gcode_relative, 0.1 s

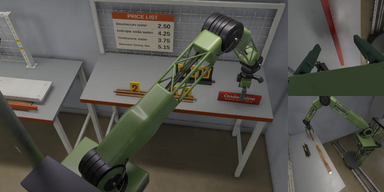R 966 -278 90, 0 0 -100, -93 -36 0, 104. Base. Camera -220 -417 1239, 55 40 -73, 54 -84 -5

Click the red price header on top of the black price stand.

G91 G1 X0.0 Y-0.1 Z-10.6 A0.0 B0.0 C0.0 S63.7
